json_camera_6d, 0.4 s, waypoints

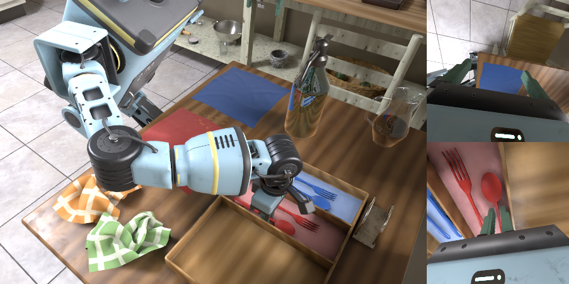R 130 178 762, 0 71 71, -60 56 -57, 13. L 180 -485 1138, 0 70 71, 79 44 -43, 110. Base. Camera 1446, 0 -71 -71
{"right": {"position": [0.130, 0.178, 0.762], "rotation": [0.801, 0.423, -0.423, -0.599, 0.564, -0.568], "gripper": 0.013}, "left": {"position": [0.180, -0.485, 1.138], "rotation": [0.616, -0.561, 0.553, 0.787, 0.437, -0.434], "gripper": 0.110}, "base": [0.000, 0.000, 0.000]}

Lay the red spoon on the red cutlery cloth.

{"right": {"position": [0.130, 0.139, 0.728], "rotation": [0.801, 0.423, -0.424, -0.599, 0.565, -0.567], "gripper": 0.010}, "left": {"position": [0.179, -0.485, 1.138], "rotation": [0.618, -0.561, 0.551, 0.786, 0.440, -0.435], "gripper": 0.110}, "base": [0.000, 0.000, 0.000]}
